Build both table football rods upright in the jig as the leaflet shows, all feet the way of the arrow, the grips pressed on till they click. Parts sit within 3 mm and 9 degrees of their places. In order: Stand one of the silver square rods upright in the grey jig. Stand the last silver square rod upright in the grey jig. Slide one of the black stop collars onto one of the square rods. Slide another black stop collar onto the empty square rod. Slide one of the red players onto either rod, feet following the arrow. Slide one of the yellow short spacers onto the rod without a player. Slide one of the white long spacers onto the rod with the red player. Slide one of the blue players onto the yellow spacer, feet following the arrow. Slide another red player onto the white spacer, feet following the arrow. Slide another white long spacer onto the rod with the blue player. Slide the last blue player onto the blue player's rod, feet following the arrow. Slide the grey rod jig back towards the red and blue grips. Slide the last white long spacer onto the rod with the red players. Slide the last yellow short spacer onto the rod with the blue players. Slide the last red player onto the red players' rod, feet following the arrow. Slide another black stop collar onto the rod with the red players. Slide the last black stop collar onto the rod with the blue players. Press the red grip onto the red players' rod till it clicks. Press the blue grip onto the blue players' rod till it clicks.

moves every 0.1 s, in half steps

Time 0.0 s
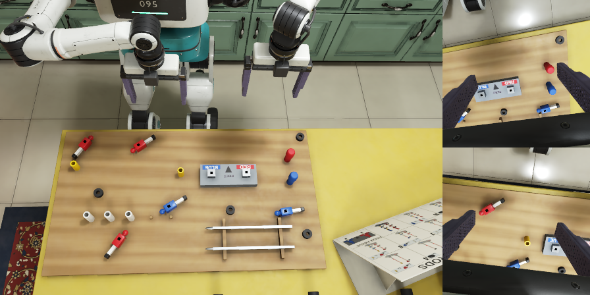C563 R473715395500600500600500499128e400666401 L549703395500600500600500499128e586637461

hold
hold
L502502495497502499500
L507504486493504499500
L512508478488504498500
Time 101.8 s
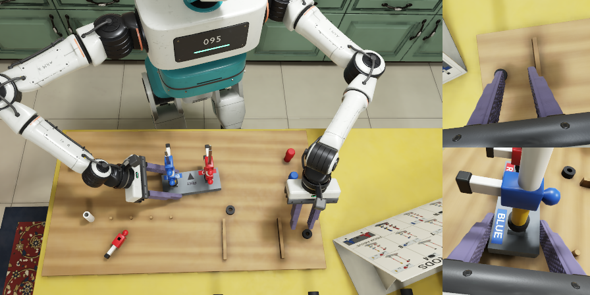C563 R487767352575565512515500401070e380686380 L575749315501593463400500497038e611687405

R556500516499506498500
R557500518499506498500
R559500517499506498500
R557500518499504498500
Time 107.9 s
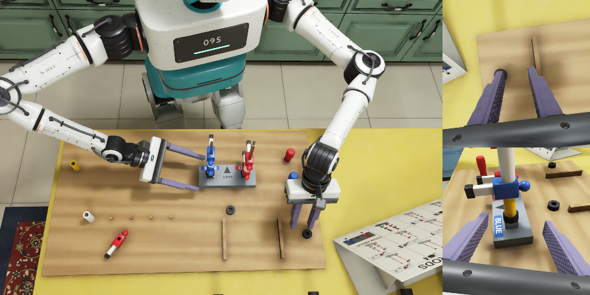C563 R502756356591539488480517403088e382686378 L575749315501593463400500497038e611687405

R443474478491516478492e453514576
R438478476485512489500e459502573
R434480471480512499483e464494575
R431480468477512507500e467490576
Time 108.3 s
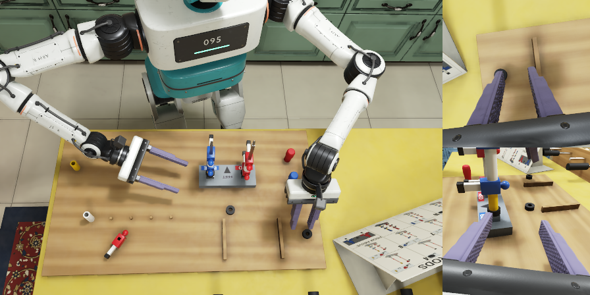C563 R488751350592531475472505404071e372687395 L575749315501593463400500497038e611687405

R427484465476512510487e472486574
R424488462476512514500e479484569
R421488461475510519492e485478563 Le502500499
R421488461474508521500
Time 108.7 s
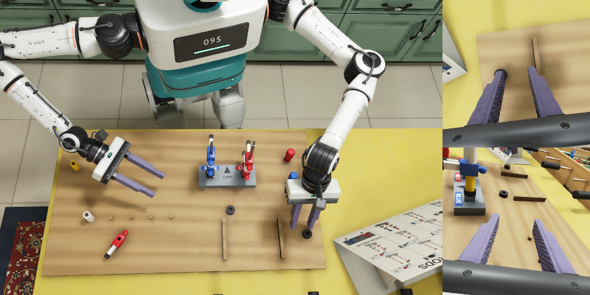C563 R470748342585536461465484408055e368683410 L575749315501593463400500497038e611687405

R420492459475506523491
R420492459475504523500
R423494460477498523500
R426494463482482520500
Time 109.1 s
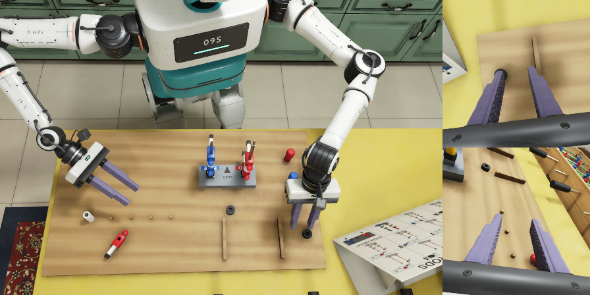C563 R453746334578542455470461413046e367678418 L575749315501593463400500497038e611687405

R432498467489466520500
R435502473496458521500
R436506477501458523500
R440510479507460527500
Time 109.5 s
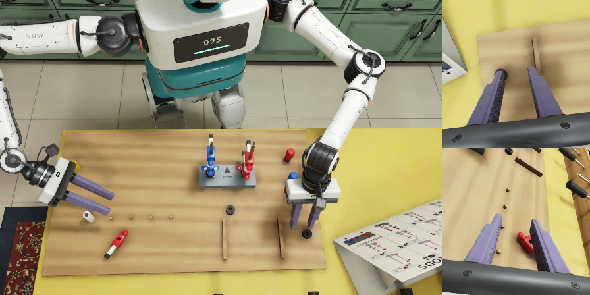C563 R439747328581555479505457410046e368677410 L575749315501593463400500497038e611687405

R442512481514460529500
R446514483522462532500
R450518488530466535500
R459522495537470537500
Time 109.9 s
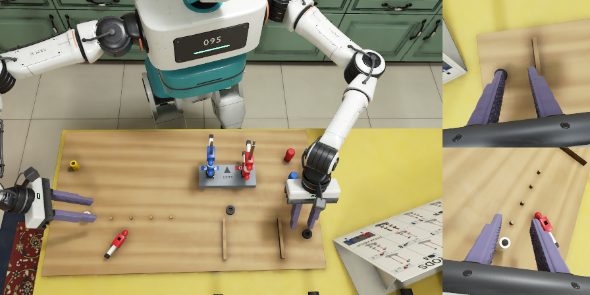C563 R426750325566574511538480410046e373686394 L575749315501593463400500497038e611687405

R470524500540474535500e558536398
R486514502527484523500e542520435
Re516506476
R501502502501498502500
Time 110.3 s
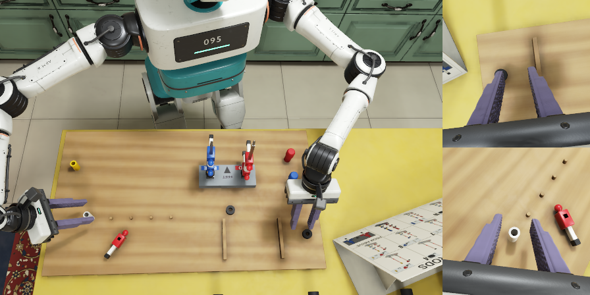C563 R423753325554579530548500412046e381691380 L575749315501593463400500497038e611686405

hold
hold
hold
hold
R503500501
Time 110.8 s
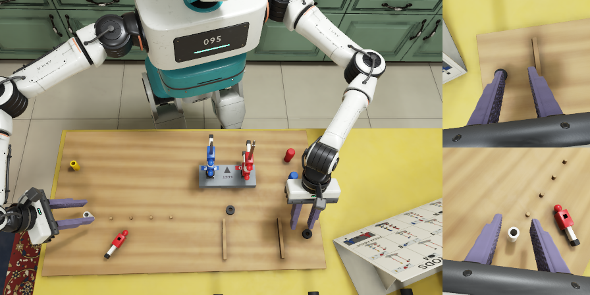C563 R423753325554579530548500412046e381691380 L575749315501593463400500497038e611686405

hold
hold
hold
R500516500500500500488
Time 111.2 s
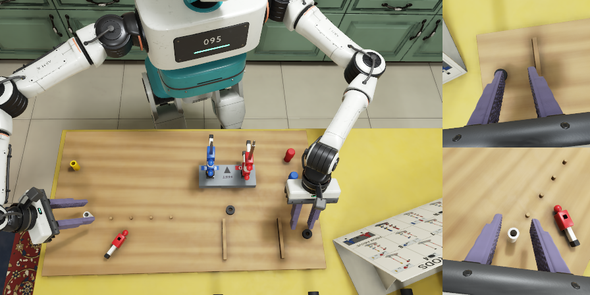C563 R424753325554579530548500412046e381691380 L575749315501593463400500497038e611686405

R500534500
R500546500
R500548500
R500540500
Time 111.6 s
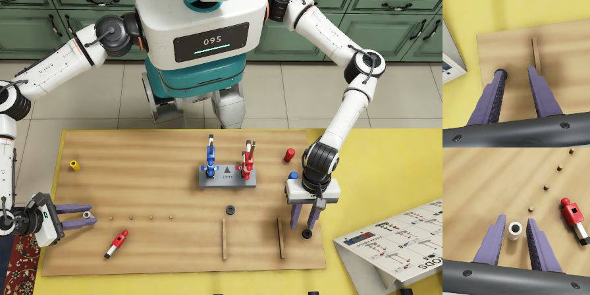C563 R424763325554579530548500412034e382693379 L575749315501593463400500497038e611686405

R500526500
R500512500
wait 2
R500500500500500500466
hold
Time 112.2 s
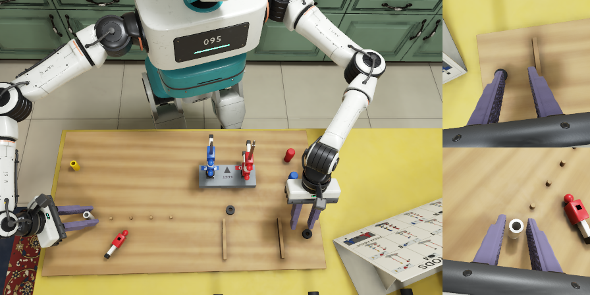C563 R424765325554579530548500412034e383694378 L575749315501593463400500497038e611686405

hold
hold
hold
hold
R500494500
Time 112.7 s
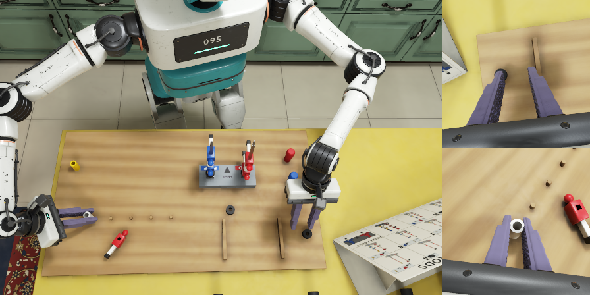C563 R424765325554579530548500412018e383694378 L575749315501593463400500497038e611686405

R500470500
R500444500
R500432500
R498436501
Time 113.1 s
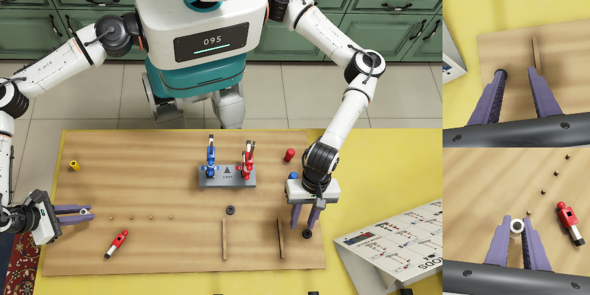C563 R424755325554579529548500412018e381692380 L575749315501593463400500497038e611686405

R500462500
R500488500
hold
R500500500
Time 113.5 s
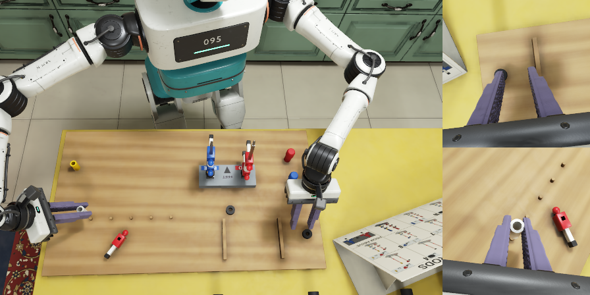C563 R424750325554579530548500412018e381691380 L575749315501593463400500497038e611686405

R504498500 L504500498
R520484501498498501500 L524502495502504499500
R539466501497494503500 L547504487503508501500
R559448502498490505500 L559504485503508501500
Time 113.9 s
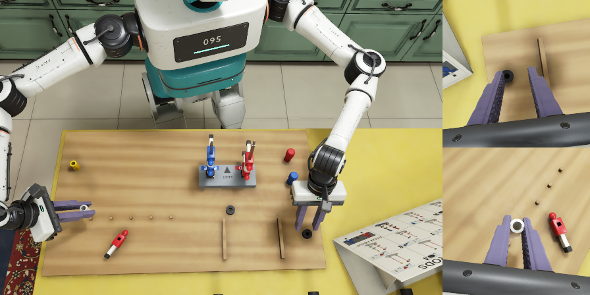C563 R428746325552580530550500413018e381690380 L580749313500593464400500500038e612687405

R574438502498488505500 L555504486503508501500
R581436503497486503500e524490469 L533504491
R582436505497486503500e530486462
R584438509497484503500e535488460
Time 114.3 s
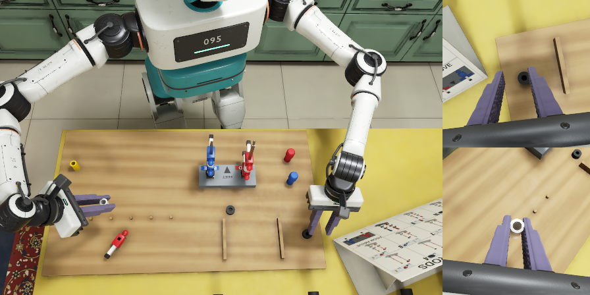C563 R445733326546583533558500419018e386688373 L587750311498594466400499503038e612687406

R584440511495484504500e539486458
R585442512495484504500
R587446516497484503500
R588448520497484503500
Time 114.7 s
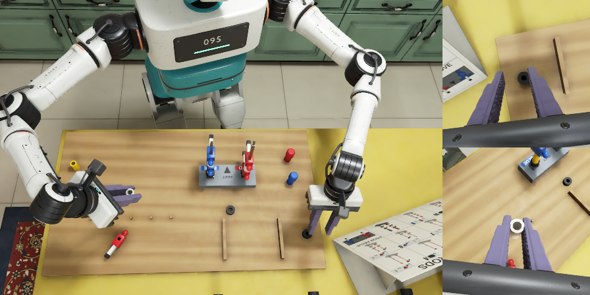C563 R464720329538585535568500427018e396685363 L587750311498594465400499503038e612687406

R590450524497482503500
R589452528496482502500
R590454530498482501500e561466469
R590458534500482500500e564460471
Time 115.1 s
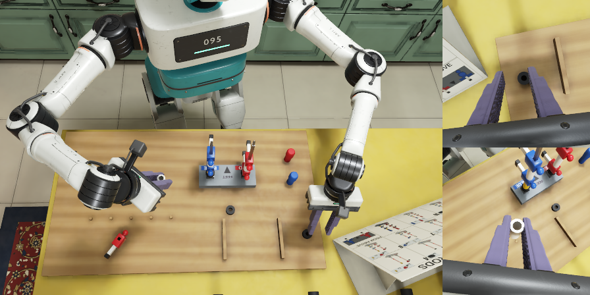C563 R483709335531587538577500437018e410679355 L587750311498594465400499503038e612687406

R591460536502484499500e569468474
R591464538501484497500e574476476 L500500500
R591466543503482497500e577476481
R592468544505482496500
